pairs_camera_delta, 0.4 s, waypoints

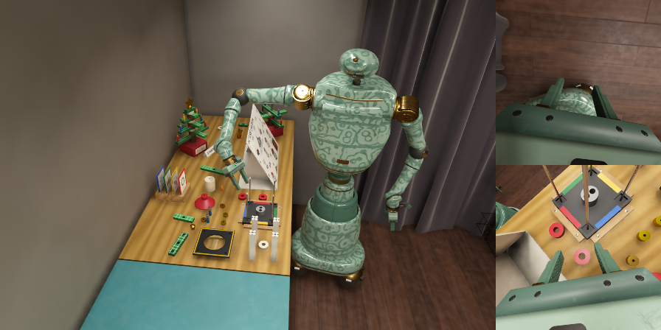R -27 97 1787, 45 87 18, -60 45 -66, 59. L 837 348 2081, 20 81 55, -27 58 -77, 54. Base. Camera 1954, 0 -83 -56

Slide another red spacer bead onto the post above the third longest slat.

R: position x=+0 y=+58 z=+39 rotation rx=+0.0 ry=+0.3 rz=+0.6 | L: position x=+0 y=+0 z=+0 | base forward=+0 left=+0 turn_left=+0.0
